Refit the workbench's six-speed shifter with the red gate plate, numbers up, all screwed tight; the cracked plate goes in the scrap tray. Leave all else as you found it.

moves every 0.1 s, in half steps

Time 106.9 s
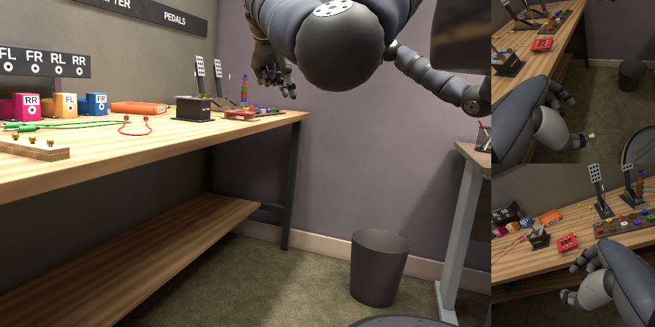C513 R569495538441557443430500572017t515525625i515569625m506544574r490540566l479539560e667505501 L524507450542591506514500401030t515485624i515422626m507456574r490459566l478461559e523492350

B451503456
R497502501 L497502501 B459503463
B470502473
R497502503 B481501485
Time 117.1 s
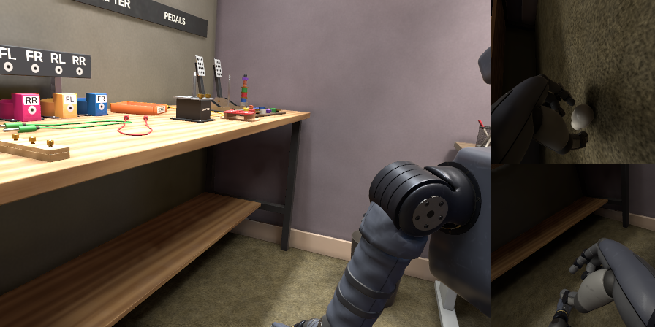C513 R593595487420558482478500597017t515525625i515569625m506544574r490540566l479539560e689624444 L532715493441581497505500400030t515485624i515422626m507456574r490459566l478461559e555626407

L496514500
L498504499
hold
hold
L500502500t500496500i500505500
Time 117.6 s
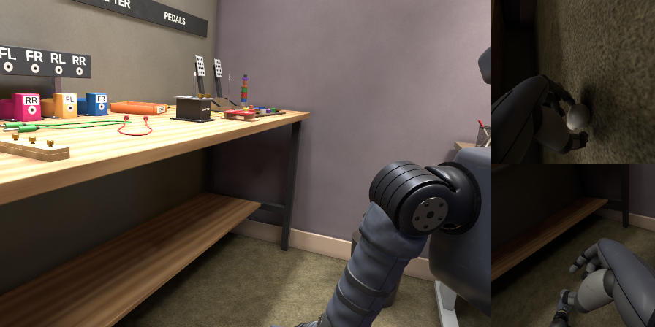C513 R593595487420558482478500597017t515525625i515569625m506544574r490540566l479539560e689624444 L531717493441581497505500400030t515485624i515422626m507456574r490459566l478461559e555625408

L500504500t500495500
Li500505500
Lt500496500i500506500
Lt500496500i500506500
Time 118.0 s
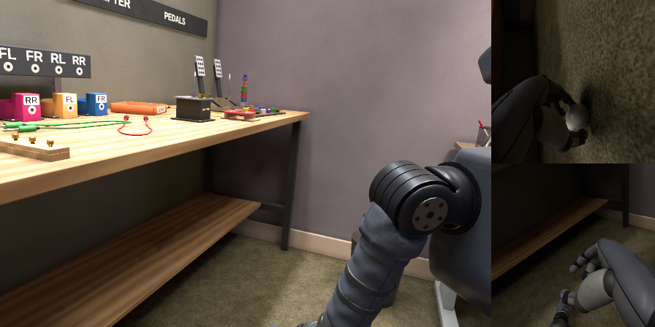C513 R593595487420558482478500597017t515525625i515569625m506544574r490540566l479539560e689624444 L531717493441581497505500400023t515480624i515427626m507456574r490459566l478461559e555625409

Li500503500
Lt500496500i500500499
L500496500t500496500
L500478500t500499500i500503500
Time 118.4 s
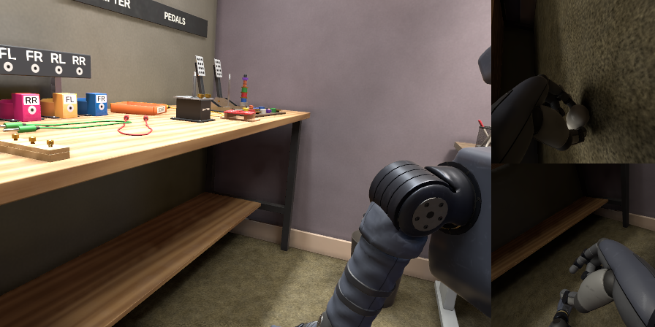C513 R593595487420558482478500597017t515525625i515569625m506544574r490540566l479539560e689624444 L531717493441581497505500400019t515477624i515429625m507456574r490459566l478461559e555625409

L498456499t500494498i501512498m500500499r500500499l501500499
L498444499t501487497i502519496m500500497r500500497l501500497
L500438500501500498500t502483496i503519495
L496432499505494487500t502480495i503519495m500500497r500500497
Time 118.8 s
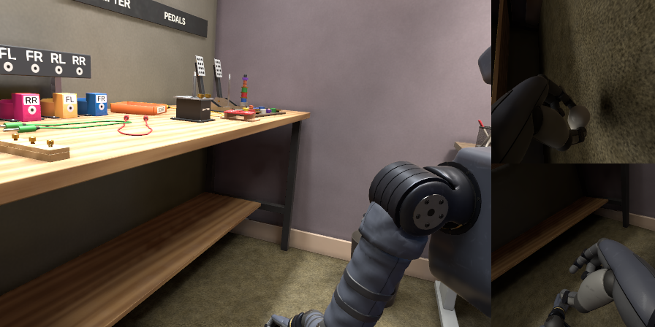C513 R593595487420558482478500597017t515525625i515569625m506544574r490540566l479539560e689624444 L531705493442581497505500400017t515477624i515433625m507456572r490459563l479461557e551626400

L493424497510490474500m500500497r500500497l501499497
L490420498512490468500t501479494i502519494m500500497
L492420499513488466500m500500497r500500497e451484466
L492420499511488466500m500500497r500500497l500500498
